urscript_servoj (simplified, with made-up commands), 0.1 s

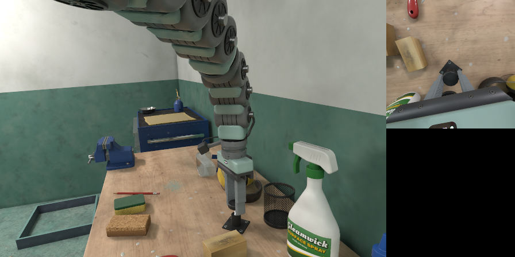R joints -1 26 -29 -5 -13 -21 -132, 499 418 63, 0 0 -100, -29 96 0, 40. Torso joints 498. Base. Camera 379 -201 434, 3 97 -23, 100 -5 -7
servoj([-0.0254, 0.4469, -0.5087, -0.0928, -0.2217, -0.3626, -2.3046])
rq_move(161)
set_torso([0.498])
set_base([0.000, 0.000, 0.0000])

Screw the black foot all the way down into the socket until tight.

servoj([-0.0248, 0.4468, -0.5090, -0.0945, -0.2222, -0.3606, -1.9456])
rq_move(184)
